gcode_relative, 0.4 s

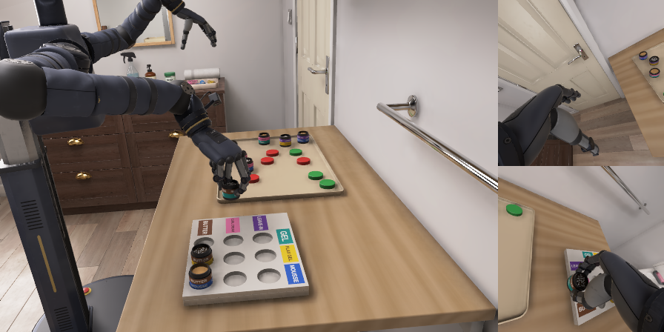R 380 -483 88, 0 0 -100, 63 -78 0, 32, tips 15 25 124, 24 71 126, 6 71 125, -10 43 56, -22 42 51. L 496 269 320, 0 0 -100, -100 0 0, 96, tips 15 12 123, 21 -106 124, 4 -106 125, -13 -107 122, -28 -104 102. Base. Camera 183 -1261 467, 28 88 -38, 95 -32 -6

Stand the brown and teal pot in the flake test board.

T1 G91 G1 X-64.1 Y-69.0 Z-3.0 A0.1 B0.0 C-5.3 S16.7
T1 M100 (thumb) 0.0 0.9 -1.0
